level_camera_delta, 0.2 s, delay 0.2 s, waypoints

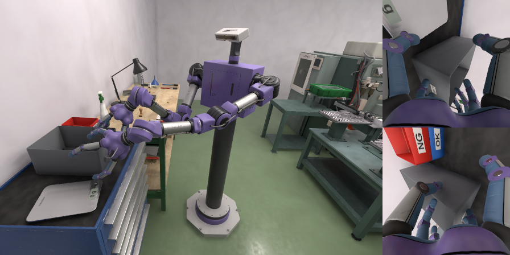R -427 495 870, -66 73 -17, 61 39 -69, 114, tips 0 -26 184, 108 0 179, 0 107 179, -53 0 186. L -398 494 653, -85 53 6, -41 -57 -71, 164, tips 0 92 178, 92 0 179, 0 -92 179, -92 0 179. Camera 610, 2 46 89, 100 -5 0

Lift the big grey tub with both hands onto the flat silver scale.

R500500500500501500485t500516495i500500500m500500500r511500499 L500500500500500500475t500476502i500500500m500500499r516500502
